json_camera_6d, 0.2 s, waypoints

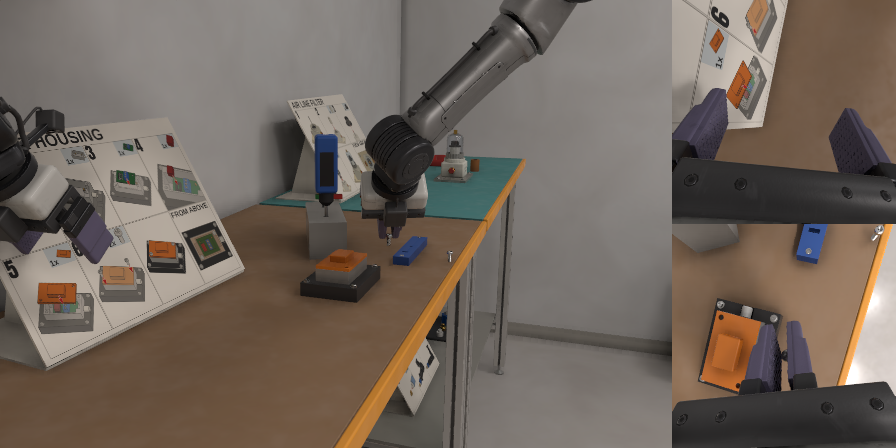R 84 1 1023, -2 60 80, 100 -2 4, 10. L -316 18 739, 24 63 74, 92 9 -37, 94. Base. Camera 347, -1 -97 -24
{"right": {"position": [0.084, 0.001, 1.023], "rotation": [-0.042, -0.798, 0.602, 0.999, -0.020, 0.043], "gripper": 0.010}, "left": {"position": [-0.316, 0.018, 0.739], "rotation": [0.297, -0.772, 0.562, 0.925, 0.086, -0.371], "gripper": 0.094}, "base": [0.000, 0.000, 0.000]}

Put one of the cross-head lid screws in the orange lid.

{"right": {"position": [0.044, 0.004, 1.001], "rotation": [-0.202, -0.790, 0.579, 0.968, -0.070, 0.242], "gripper": 0.000}, "left": {"position": [-0.316, 0.019, 0.739], "rotation": [0.297, -0.772, 0.562, 0.925, 0.086, -0.371], "gripper": 0.094}, "base": [0.000, 0.000, 0.000]}
